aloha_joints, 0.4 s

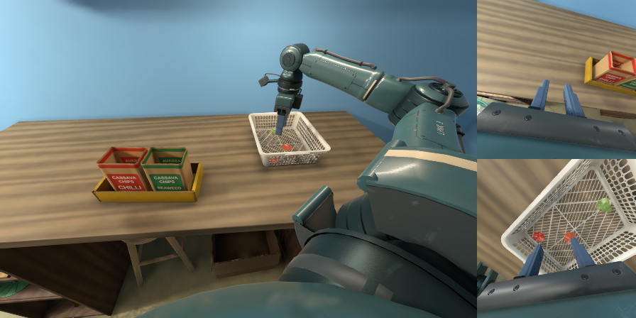R joints 111 85 -101 91 93 -99 -19, 395 -516 106, 1 2 -100, 43 -90 -1, 54. L joints 112 57 -106 98 -78 44 0, 582 208 177, 56 -46 -69, -64 -77 0, 30. Torso joints 313. Base. Head -41 40. Camera 93 -56 411, 57 -51 -64, -66 -75 0
[1.954, 1.000, -1.853, 1.718, -1.360, 0.774, 0.002, 0.27, 1.943, 1.476, -1.770, 1.596, 1.628, -1.727, -0.324, 0.49, 0.313, 0.000, 0.000, 0.000, -0.724, 0.699]

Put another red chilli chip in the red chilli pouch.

[1.955, 1.000, -1.854, 1.718, -1.361, 0.774, 0.003, 0.27, 1.907, 1.540, -1.763, 1.517, 1.584, -1.703, -0.600, 0.49, 0.313, 0.000, 0.000, 0.000, -0.722, 0.699]
